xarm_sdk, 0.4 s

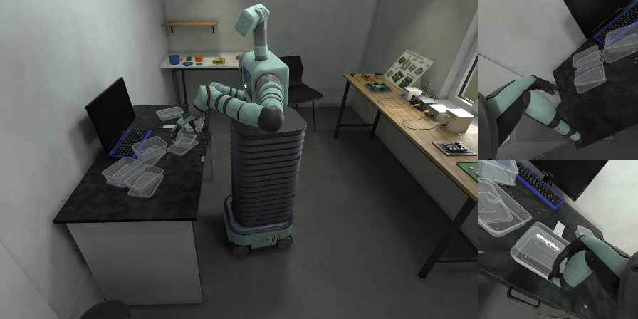R 311 -343 82, 3 14 -99, 95 -31 -2, 0, tips 15 31 89, 17 40 89, 6 37 53. L 419 301 302, 0 0 -100, -100 0 0, 81, tips 13 10 103, 18 -89 104, 3 -90 105. Base. Camera 400 1318 881, -16 -80 -57, -98 20 0
right.set_servo_cartesian([311.3, -342.5, 82.0, -179.0, -8.1, 71.6])
right.set_gripper_position(0)
right.move_thumb(14.6, 30.9, 89.5)
right.move_index(16.6, 40.5, 89.3)
right.move_middle(5.6, 37.4, 52.6)
left.set_servo_cartesian([419.2, 301.2, 302.3, 179.9, -0.3, -90.2])
left.set_gripper_position(850)
left.move_thumb(12.7, 10.3, 103.3)
left.move_index(17.8, -89.0, 104.3)
left.move_middle(3.4, -89.5, 105.2)
base.move(0.0, 0.0, 0.0)

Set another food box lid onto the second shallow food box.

right.set_servo_cartesian([309.4, -343.6, 67.5, -178.8, -7.9, 70.9])
right.move_thumb(15.4, 36.3, 87.1)
right.move_index(17.8, 36.7, 87.7)
right.move_middle(5.5, 37.4, 52.6)
left.set_servo_cartesian([419.5, 300.9, 302.3, 179.9, -0.2, -90.2])
left.move_thumb(12.7, 10.2, 103.3)
left.move_middle(3.4, -89.5, 105.3)
base.move(-0.1, -0.1, 0.0)
